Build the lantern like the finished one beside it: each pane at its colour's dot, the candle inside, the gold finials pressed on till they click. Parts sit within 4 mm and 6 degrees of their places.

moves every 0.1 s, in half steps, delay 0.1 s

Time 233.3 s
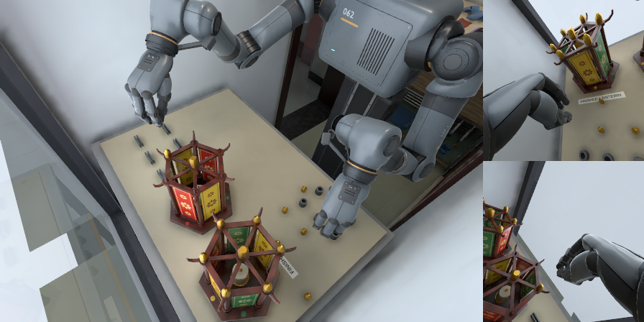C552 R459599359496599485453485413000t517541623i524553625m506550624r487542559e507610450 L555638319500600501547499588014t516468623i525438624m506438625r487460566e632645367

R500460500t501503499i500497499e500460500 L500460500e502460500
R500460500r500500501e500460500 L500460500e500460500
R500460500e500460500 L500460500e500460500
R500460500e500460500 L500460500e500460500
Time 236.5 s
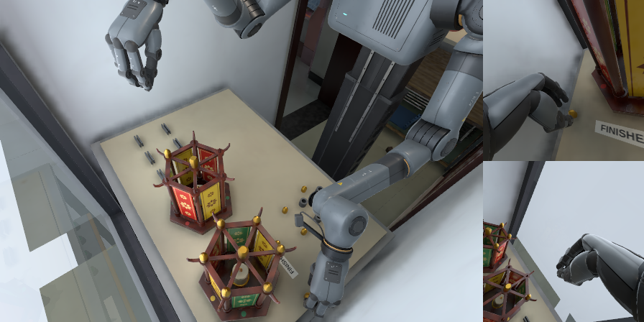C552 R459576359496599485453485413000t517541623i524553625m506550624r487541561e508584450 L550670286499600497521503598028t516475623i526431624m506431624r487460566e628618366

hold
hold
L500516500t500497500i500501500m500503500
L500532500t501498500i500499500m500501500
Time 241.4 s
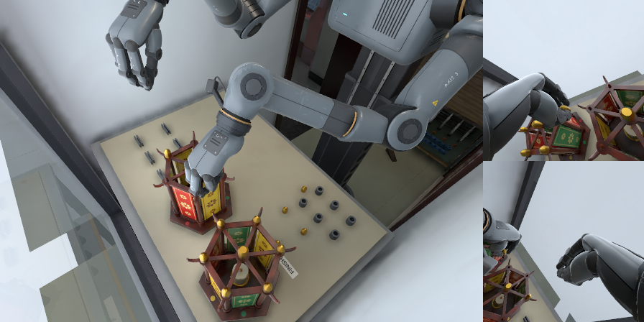C552 R459576359496599485453485413000t517541623i524553625m506550624r487541561e508584450 L485616329497600496563505577008t517465623i525441624m506440624r486457556e589596354

L482536513500508502500e498498500
L494524503
L500510500t501493498i500504499m500504498
L502504500
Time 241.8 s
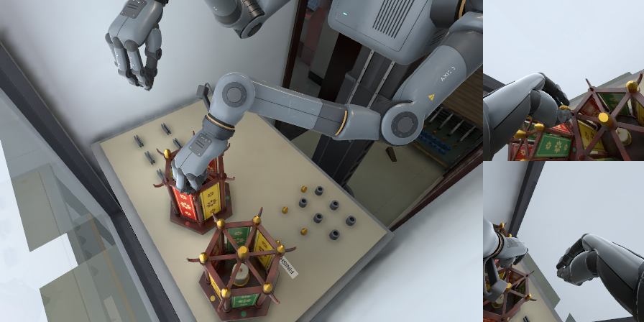C552 R459576359496599485453485413000t517541623i524553625m506550624r487541561e508584450 L479622333496600496567506574008t517465623i525441624m506440625r486457556e587594355

L500502500
L500502500
hold
hold
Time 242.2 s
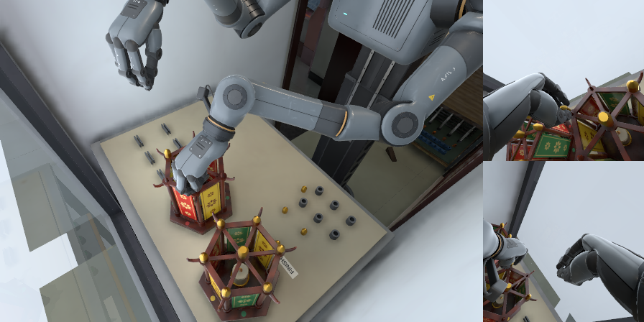C552 R459576359496599485453485413000t517541623i524553625m506550624r487541561e508584450 L479623333496600496567506574009t517465623i525441625m506440624r486457556e587594355

hold
L502502500
L502504502500500502500
L502508502501500504500
L500510500
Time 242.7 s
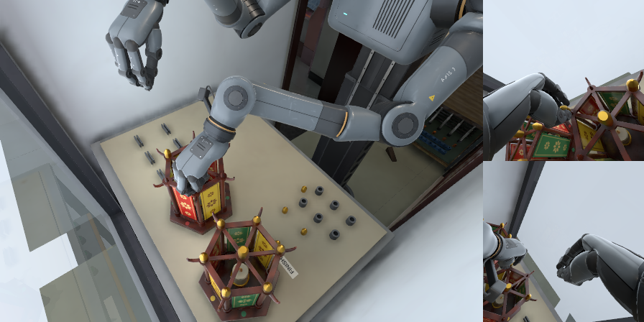C552 R459576359496599485453485413000t517541623i524553625m506550624r487541561e508584450 L479624333495600496567506574009t517465623i525441625m506440624r486457556e588595355

L500510500
L500508500
L500510500
L500510500
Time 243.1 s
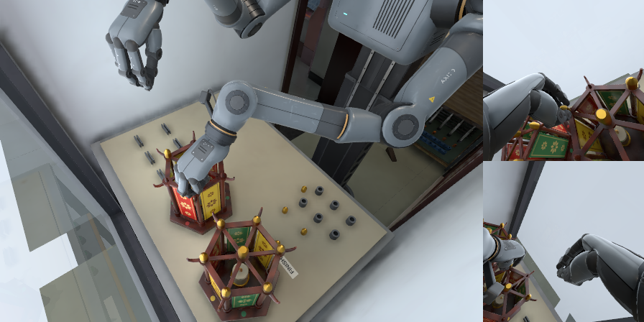C552 R459576359496599485453485413000t517541623i524553625m506550624r487541561e508584450 L479626333494600496567507574009t517465623i525441625m506440624r486457556e588596355

L500510500
L500508500
L502506500
hold
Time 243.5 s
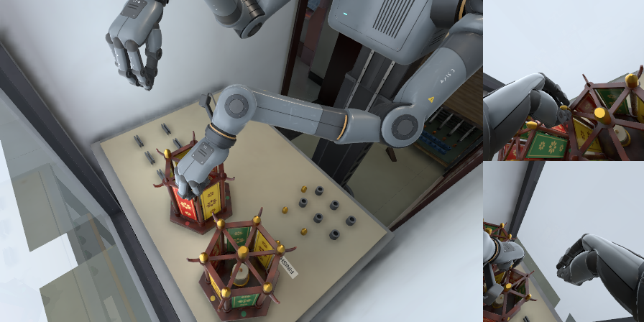C552 R459576359496599485453485413000t517541623i524553625m506550624r487541561e508584450 L479628333494600496567507574009t517465623i525441625m506440624r486457556e588596355

hold
L500500500t501490497i500505498m500505498
hold
hold
Li500505499
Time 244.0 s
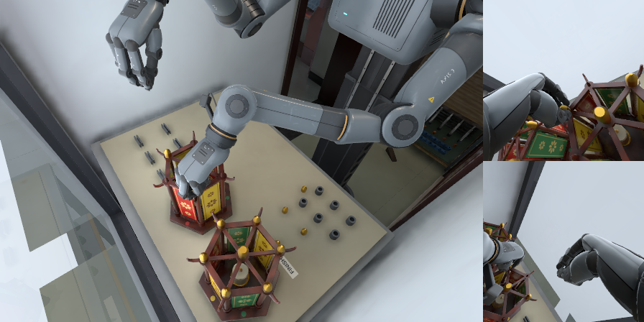C552 R459576359496599485453485413000t517541623i524553625m506550624r487541561e508584450 L479628333494600496567507574008t517465623i525441624m506440624r486457556e589596355

hold
hold
Lt500495498i500503499m500503499
Lt500499500i500500499m500501500
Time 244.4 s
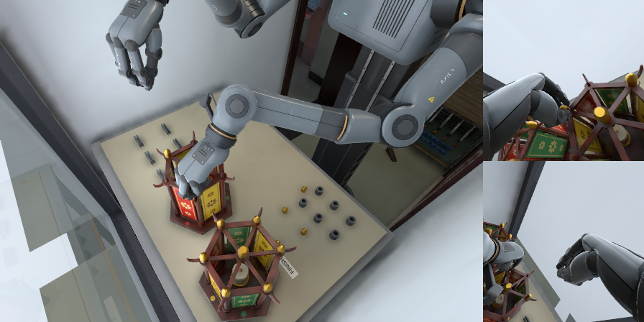C552 R459576359496599485453485413000t517541623i524553625m506550624r487541561e508584450 L479628333494600496567507574008t517465623i525441625m506440624r486457556e589596355

Lt500501500i500499500m500499500
Lt500501500i500498500m500498500
Lt500502500i500498500m500497500
Lt500502500i500497500m500497500
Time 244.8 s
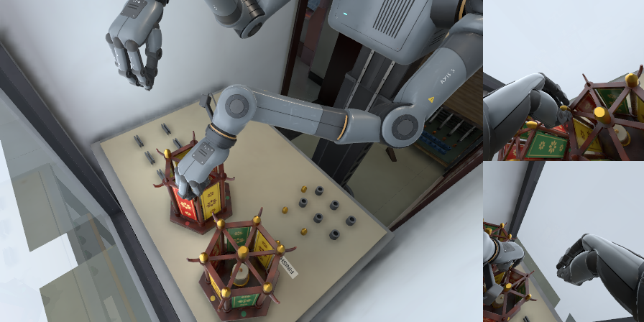C552 R459576359496599485453485413000t517541623i524553625m506550624r487541561e508584450 L479628333494600496567507574012t517467624i525439625m506439624r486457556e589596355

Lt500503500
Li500498500r500502504
Lr500501505
Lt500501500i500499500r500501505
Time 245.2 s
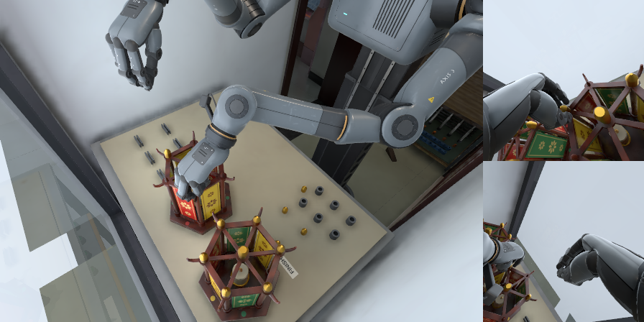C552 R459576359496599485453485413000t517541623i524553625m506550624r487541561e508584450 L479628333494600496567507574017t517470624i525437625m506436624r486457556e589596355

L500494500r500501506
L500484500
L500478500t500499500r500501504
L502480498t501494499i500503499m500503499r500500501
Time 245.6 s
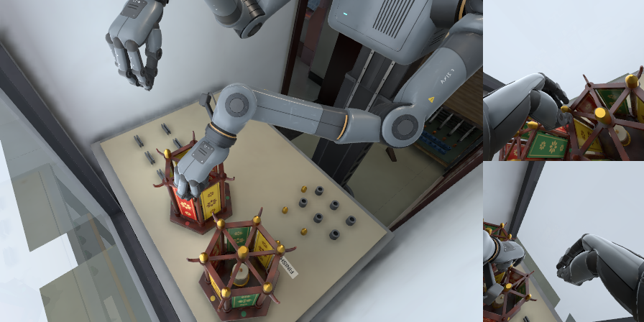C552 R459576359496599485453485413000t517541623i524553625m506550624r487541561e508584450 L479627333494600496567507574019t517471623i525436625m506436625r487460565e588596355

L501486496t500499500i500501500m500502500r500500501
Lt500496499i500502499m500502499
Lt501489497i500505499m500505498r500500498
Lt500498501i500503501m500503501r500500501
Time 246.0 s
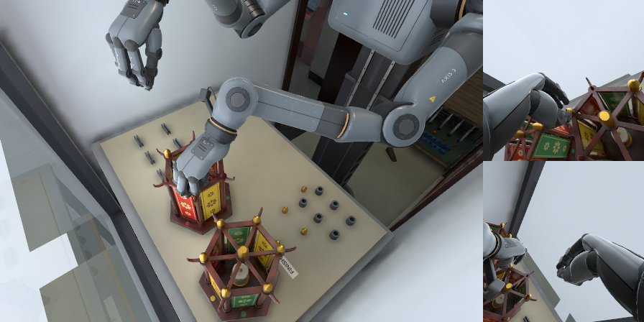C552 R459576359496599485453485413000t517541623i524553625m506550624r487541561e508584450 L479624333494600496567507574014t517468623i525437624m506438624r487460566e588595355

Lt500500501m500502501r500500501
Lt499501502i500503501m500503502
Lt500497500i499506499m500505500
Lt500496500i499506500m500505500
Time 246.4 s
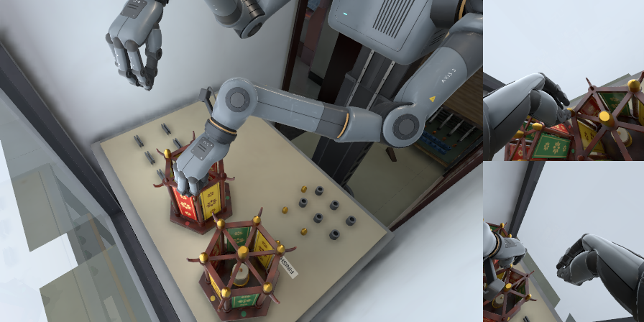C552 R459576359496599485453485413000t517541623i524553625m506550624r487541561e508584450 L479624333494600496567507574006t517464623i525441625m506441625r487460567e588595355

Lt500495500i499505500m500506500
Lt500498500i500502500m500501500
Lt501490497i500506498m500505498r500500498
L500502500t501494498i500504498m500503498r500500497
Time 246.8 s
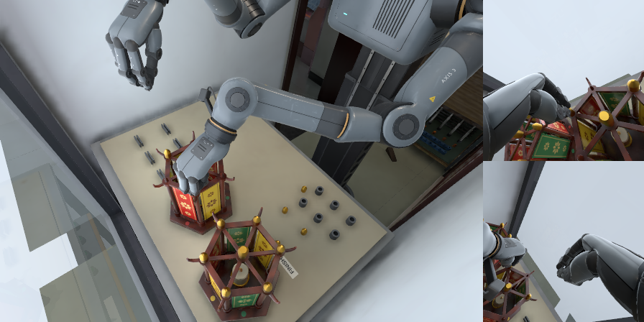C552 R459576359496599485453485413000t517541623i524553625m506550624r487541561e508584450 L479624333494600496567507574000t517460624i524447625m506447625r487460567e588595355

L500510500t501495498m500503499
L500518500r500500498
L502526500r500499498
L502536498500500498500
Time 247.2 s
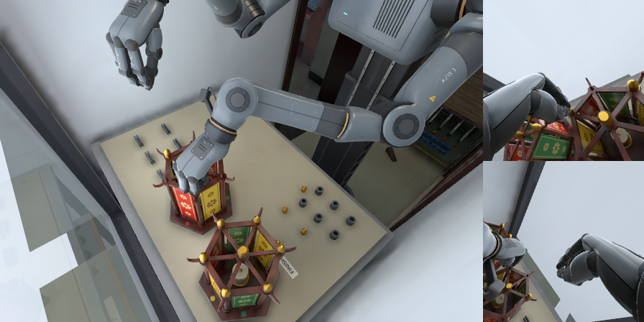C552 R459575359496599485453485413000t517541623i524553625m506550624r487541561e508584450 L479624333493600496567507574000t517458623i524449624m506449624r487460564e588595355

L502542498
L503550495
L503550495
Lt500495499
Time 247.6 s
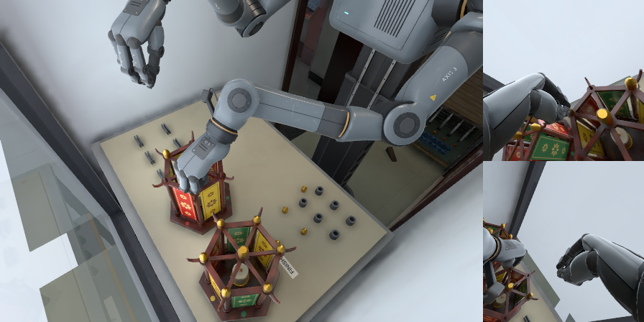C552 R460575360495599485454484413000t517541623i524553625m506550624r487541561e508584450 L479625333492600494567510573000t518458623i524448624m506450623r487459562e588596355

L501548494
hold
hold
L503526493
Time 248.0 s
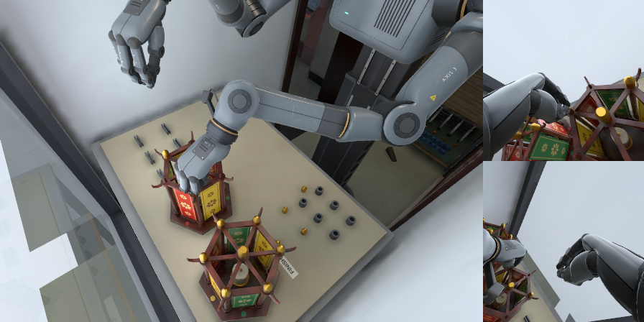C552 R460575360495599485454484413000t517541623i524553625m506550624r487541561e508584450 L479625333492599494567510573000t518456622i524444625m506451623r487459562e588596355

R491506495 L501504494t500498499i500505498
R495514509502500500500 L497486496502498498500t500499500i500502500
R505522530504498499500 L498470502498500502500t500499500i500499500m500500499
R515532556506496497500 L507462505496498503500t500502500i500497500m500498499
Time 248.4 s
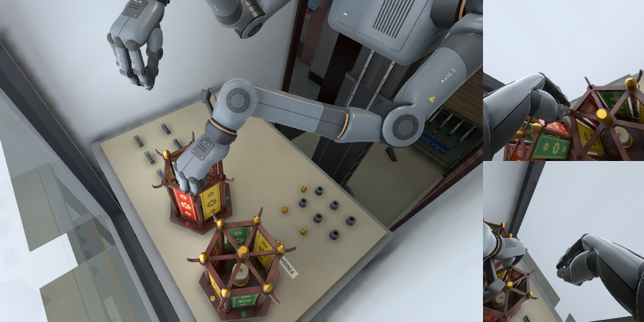C552 R459577360496599485454485413000t517541623i524553625m506550624r487541561e508585451 L479624333494600496567508574000t518457623i524446625m506450624r487459562e588596355

R522540573508496497500 L517466505498494502500t499509500i501493499m500491500r500501502
R523548581508496497500 L542476499500490500500t499516501i501489500m500485501r500501503
R519552580510496496500 L567488489500484498500t499516501i501488500m500485501r500501503
R519552580510496496500 L588496482500480498500m500490501r500500502e556530485
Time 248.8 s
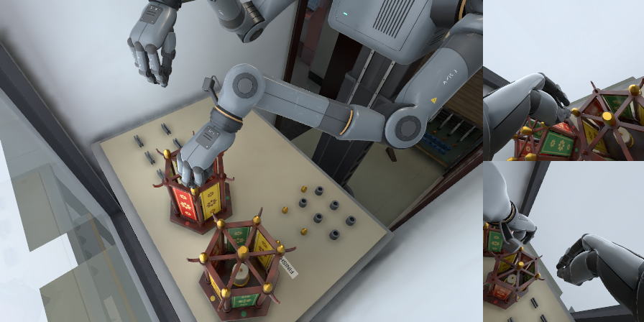C552 R463585375498599490456490411000t517541623i524553625m506550624r487541561e510594461 L483617333492599494564510576008t517464623i525439624m506441624r487460564e590597354

R521550580510494496500 L602498482502478498500t500505500e567534487
R523550579510494496500 L609500485502476498500r500500501e570534493
R520546574510496498500 L609500485502476498500
R515536558508498499500 L607500483502476498500
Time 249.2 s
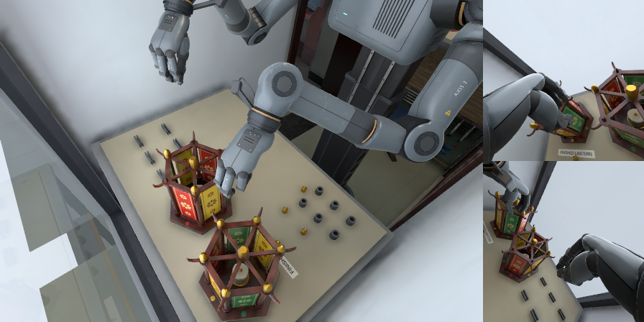C552 R467596392500600496459497409000t517541623i524553625m506550624r487541561e516603475 L504616330494600493551509586027t517475624i526431625m506431625r487460566e604604352

R510524537504498497500 L603506484502476498500
R503512518 L594522483501474496500
R501504504502500500500 L579544485501474496500
L553570490502474498500
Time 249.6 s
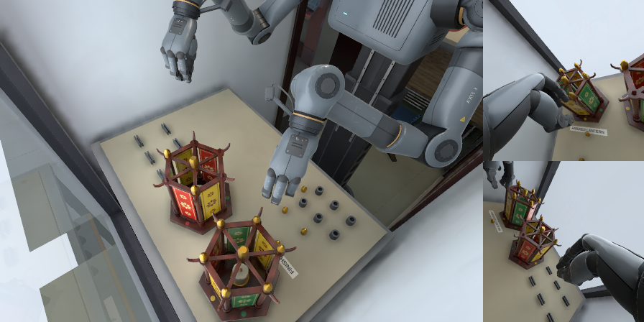C552 R470602402501600499460500408000t517541623i524553625m506550624r487541561e520606482 L526618327496600494535507594028t517475624i526431625m506431625r487460566e619611354

L532590495502474498500e532518523
L514602500502476498500e516514524
L502608500502476498500e504514526
L500608500502476500500e496512527
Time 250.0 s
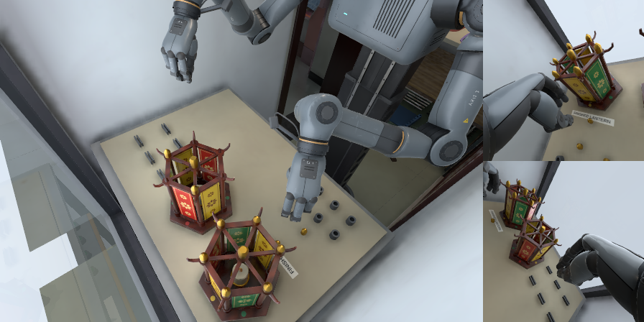C552 R470602402501600500460500408000t517541623i524553625m506550624r487541561e519606482 L535636325498600494516506599028t517475624i526431625m506431625r487460566e627615359

L500604498502478500500e492510524
L498598488500482500500e484506517
L495588481500486500500e481502509
L494566475500490500500
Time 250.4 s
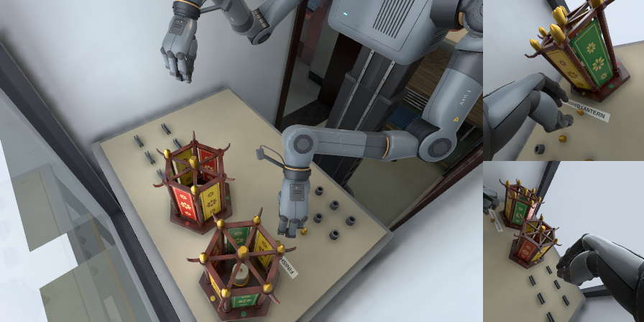C552 R470602402501600500460500408000t517541623i524553625m506550624r487541561e519606482 L535659324500600495500505600028t517475624i526431625m506431625r487460566e624617364

L496542472
L497520482
L499506494
L500502500
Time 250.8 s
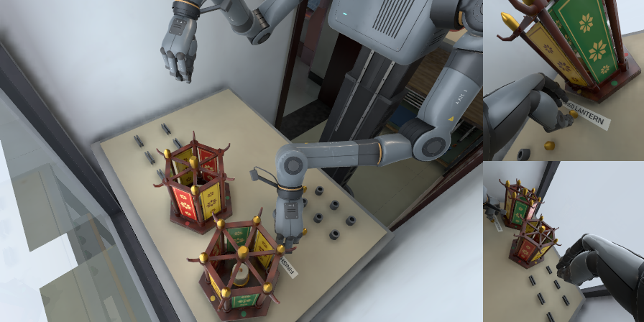C552 R470602402501600500460500408000t517541623i524553625m506550624r487541561e519606482 L533670319501600495495505600028t517475624i526431625m506431625r487460566e621616364

hold
hold
L500516500t500497500i500503500m500503500
L500532500i500501500m500501500
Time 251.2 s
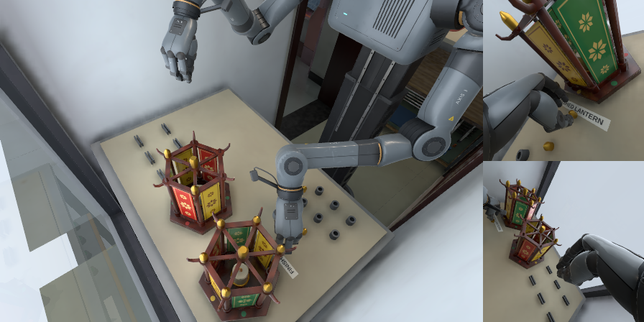C552 R470602402501600500460500408000t517541623i524553625m506550624r487541561e519606482 L533670319500600495495505600028t517475624i526431625m506431625r487460566e621616364

L500536500t500493499i500503500m500503499r500500498
L500530500500500502500t500499500i500501500m500501500r500500501
L500518502t500496499i500503499m500503499r500500499
L502508502t500502500i500501500m500500501r500500501
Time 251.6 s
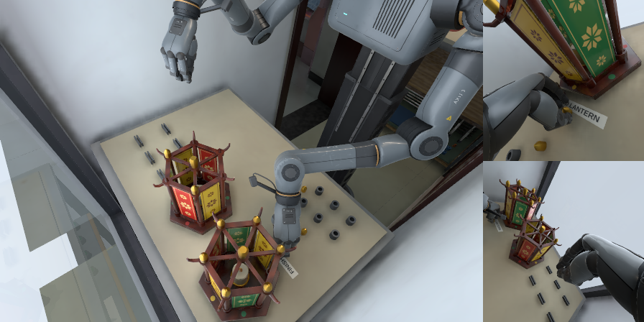C552 R470602402501600500460500408000t517541623i524553625m506550624r487541561e519606482 L533677319500600495495505600020t517470623i525433625m506434624r487460566e620616365

hold
Lt500500501i500501501m500502501
Lt500497501i500504500m500506500
Lt500496500i500505500
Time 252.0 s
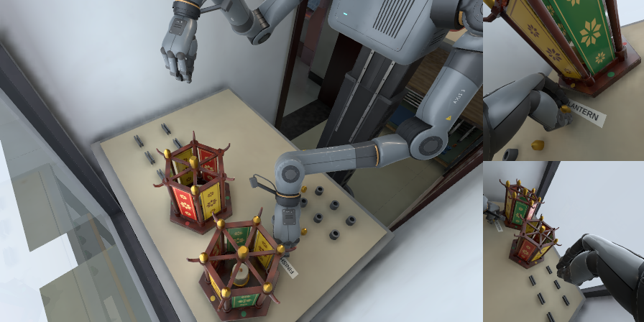C552 R470602402501600500460500408000t517541623i524553625m506550624r487541561e519606482 L533678319500600495495505600020t517471623i525435625m506435625r487460567e620617365

Lt500495500i499506500m500506500
Lt500495500i500505500m500506500
Lt499500500i499506500m500503500
Lt500497499i500502499m500502499
